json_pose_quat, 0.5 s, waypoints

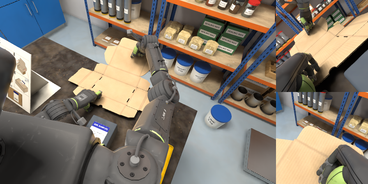R 705 -108 92, -7 43 -90, 99 -6 -10, 0, tips 21 44 80, 17 48 125, 6 44 74, -10 40 66, -22 39 60. L 393 20 13, 32 -15 -94, -84 40 -35, 29, tips 16 -16 107, 16 -77 108, 6 -44 74, -10 -40 66, -21 -39 60. Base. Camera 9 -214 702, 59 4 -81, 17 -98 7
{"right": {"position": [0.705, -0.108, 0.092], "rotation": [0.187, -0.719, -0.658, -0.125], "gripper": 0.000, "thumb": [0.021, 0.044, 0.080], "index": [0.017, 0.048, 0.125], "middle": [0.006, 0.044, 0.074], "ring": [-0.010, 0.040, 0.066], "little": [-0.022, 0.039, 0.060]}, "left": {"position": [0.393, 0.020, 0.013], "rotation": [0.099, -0.525, 0.832, -0.150], "gripper": 0.029, "thumb": [0.016, -0.016, 0.107], "index": [0.016, -0.077, 0.108], "middle": [0.006, -0.044, 0.074], "ring": [-0.010, -0.040, 0.066], "little": [-0.021, -0.039, 0.060]}, "base": [0.000, 0.000, 0.000]}

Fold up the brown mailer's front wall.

{"right": {"position": [0.705, -0.108, 0.091], "rotation": [0.187, -0.718, -0.659, -0.125], "thumb": [0.021, 0.044, 0.081], "index": [0.017, 0.049, 0.125], "little": [-0.022, 0.039, 0.061]}, "left": {"position": [0.402, 0.018, 0.013], "middle": [0.006, -0.043, 0.075], "ring": [-0.009, -0.040, 0.066], "little": [-0.021, -0.038, 0.060]}}
